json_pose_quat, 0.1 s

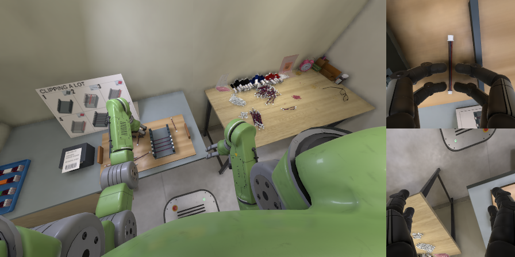R 282 -219 113, 9 -3 -100, 29 96 0, 126, tips 18 -79 144, 18 78 144, -18 78 144, -18 -78 144. L 557 210 24, 0 0 -100, 21 98 0, 11, tips 18 13 130, 18 -13 130, -18 -14 130, -18 13 131. Base. Camera 99 -18 715, 51 -14 -85, -25 -97 0
{"right": {"position": [0.282, -0.219, 0.113], "rotation": [0.049, 0.145, 0.988, -0.007], "gripper": 0.126, "thumb": [0.018, -0.079, 0.144], "index": [0.018, 0.078, 0.144], "middle": [-0.018, 0.078, 0.144], "ring": [-0.018, -0.078, 0.144]}, "left": {"position": [0.557, 0.210, 0.024], "rotation": [0.002, -0.103, -0.995, -0.001], "gripper": 0.011, "thumb": [0.018, 0.013, 0.130], "index": [0.018, -0.013, 0.130], "middle": [-0.018, -0.014, 0.130], "ring": [-0.018, 0.013, 0.131]}, "base": [0.000, 0.000, 0.000]}

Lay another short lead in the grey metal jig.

{"right": {"position": [0.282, -0.219, 0.112], "index": [0.018, 0.079, 0.144], "middle": [-0.018, 0.079, 0.144], "ring": [-0.018, -0.079, 0.144]}, "left": {"position": [0.555, 0.209, 0.011], "rotation": [0.001, -0.096, -0.995, -0.001], "gripper": 0.010, "ring": [-0.018, 0.014, 0.130]}}
